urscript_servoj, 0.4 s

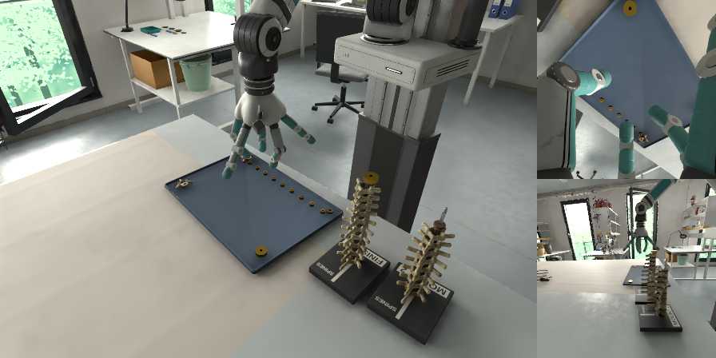R joints -16 38 92 0 49 104, 622 164 219, 0 0 -100, 3 -100 0, 57, tips 0 -40 147, 111 -36 131, 21 29 147, -20 28 146, -113 -37 129. Torso joints 887. Base. Camera 974 721 626, -45 -68 -59, -83 56 -2
servoj([-0.2793, 0.6697, 1.6096, 0.0069, 0.8576, 1.8166])
rq_move(162)
set_thumb([0.000, -0.040, 0.147])
set_index([0.111, -0.036, 0.131])
set_middle([0.021, 0.029, 0.147])
set_ring([-0.020, 0.028, 0.146])
set_little([-0.113, -0.037, 0.129])
set_torso([0.887])
set_base([0.000, 0.000, 0.0000])

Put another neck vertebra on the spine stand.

servoj([-0.1242, 0.7828, 1.5446, 0.0020, 0.8062, 1.6644])
rq_move(176)
set_thumb([0.000, -0.035, 0.146])
set_index([0.112, -0.036, 0.130])
set_middle([0.021, 0.029, 0.146])
set_ring([-0.021, 0.029, 0.146])
set_base([0.000, 0.000, -0.0002])
